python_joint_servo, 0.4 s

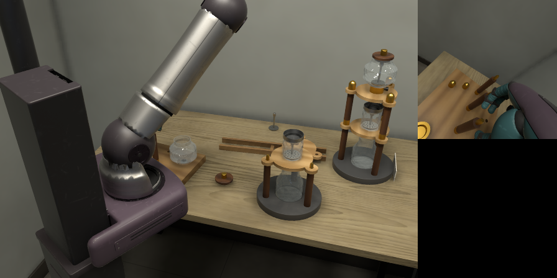R joints 10 47 56 113 -3 27 -76, 329 318 175, 1 0 -100, -35 94 0, 38, tips 15 20 125, 24 73 126, 6 73 125, -10 40 67, -21 39 60. Torso joints 672. Base. Camera -327 -701 848, 56 64 -52, 74 -68 -3
arm.servo_j([0.171, 0.814, 0.979, 1.970, -0.048, 0.473, -1.319])
arm.gripper.move(0.038)
arm.move_thumb(0.015, 0.020, 0.125)
arm.move_index(0.024, 0.073, 0.126)
arm.move_middle(0.006, 0.073, 0.125)
arm.move_ring(-0.010, 0.040, 0.067)
arm.move_little(-0.021, 0.039, 0.060)
torso.move(0.672)
base.move(0.000, 0.000, 0.000)

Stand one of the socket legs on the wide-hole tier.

arm.servo_j([0.132, 0.903, 0.913, 1.970, -0.092, 0.396, -1.345])
arm.move_middle(0.006, 0.073, 0.126)
arm.move_little(-0.021, 0.039, 0.059)
